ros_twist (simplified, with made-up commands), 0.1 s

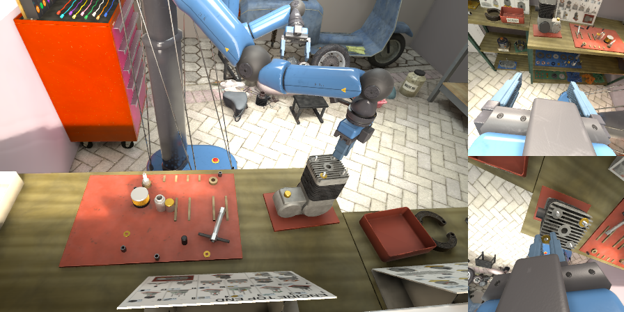R 694 -287 251, 1 0 -100, -41 -91 0, 18. L 408 189 258, 33 -77 -54, -92 -39 0, 94. Base. Camera 612 -946 803, -24 65 -72, 90 43 8

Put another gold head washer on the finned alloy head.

right_twist: {linear: {x: -0.042, y: 0.019, z: -0.022}, angular: {x: 0.00, y: 0.00, z: 0.00}}
right_gripper: {position: 0.000}
left_twist: {linear: {x: 0.000, y: 0.000, z: 0.000}, angular: {x: 0.00, y: 0.00, z: 0.00}}
left_gripper: {position: 0.094}
cmd_vel: {linear: {x: 0.000, y: 0.000}, angular: {z: 0.00}}
